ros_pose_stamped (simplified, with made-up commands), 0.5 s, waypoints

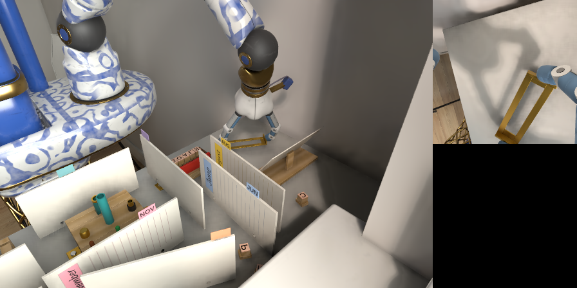R 289 -366 45, 25 28 -93, -63 -68 -38, 129, tips 0 -82 146, 39 24 148, -77 43 144. Base. Camera -192 -813 470, 51 63 -59, 76 -65 -5
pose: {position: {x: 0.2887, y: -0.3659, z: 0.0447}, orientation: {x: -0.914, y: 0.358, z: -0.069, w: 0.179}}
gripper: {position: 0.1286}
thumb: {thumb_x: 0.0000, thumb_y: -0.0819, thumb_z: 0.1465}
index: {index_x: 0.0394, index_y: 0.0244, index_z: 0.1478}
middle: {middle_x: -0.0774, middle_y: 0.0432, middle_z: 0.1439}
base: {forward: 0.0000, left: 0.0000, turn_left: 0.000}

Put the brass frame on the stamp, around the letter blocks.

pose: {position: {x: 0.2525, y: -0.3424, z: 0.0926}, orientation: {x: -0.950, y: 0.250, z: -0.040, w: 0.185}}
gripper: {position: 0.1129}
thumb: {thumb_x: 0.0000, thumb_y: -0.0818, thumb_z: 0.1463}
index: {index_x: 0.0319, index_y: 0.0239, index_z: 0.1469}
middle: {middle_x: -0.0712, middle_y: 0.0408, middle_z: 0.1460}
base: {forward: -0.0002, left: 0.0000, turn_left: 0.000}
